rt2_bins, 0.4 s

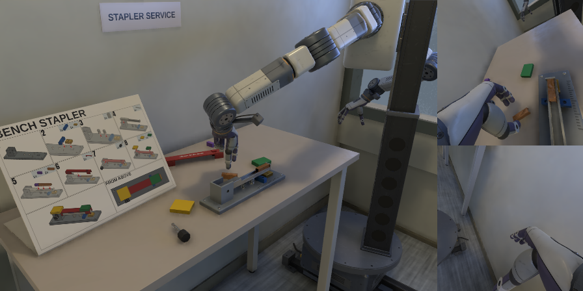R 100 -380 710, 0 0 -100, 97 26 0, 96, tips 15 -12 123, 21 106 124, 4 106 125, -13 107 122, -28 104 102. L 366 650 862, 0 0 -100, -25 97 0, 39, tips 15 -19 124, 24 -74 126, 6 -74 125, -10 -40 66, -21 -39 60. Base. Camera -40 1607 1339, 39 -84 -38, -91 -42 0

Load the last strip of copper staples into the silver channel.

0 128 128 128 128 128 128 0 128 128 128 128 128 128 128 128 128 128 128 128 128 128 128 128 129 109 128 128 128 192 128 122 128 128 137 128 129 135 128 128 128 128 128 128 128 128 128 128
